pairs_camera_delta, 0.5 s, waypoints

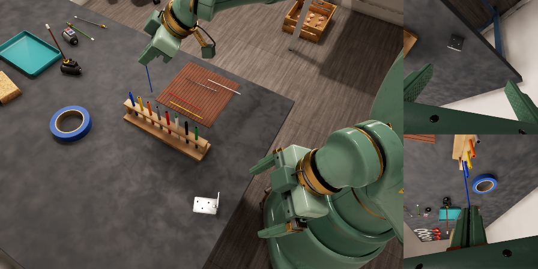R -129 -174 637, -63 34 70, -12 85 -52, 2. L 112 123 526, -49 47 74, 4 86 -52, 110. Camera 705, 1 -52 -86

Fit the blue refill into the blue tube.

R: position x=-63 y=-1 z=+6 grip=-2 | L: position x=+0 y=+0 z=+1 rotation rx=-0.1 ry=+0.0 rz=+0.0
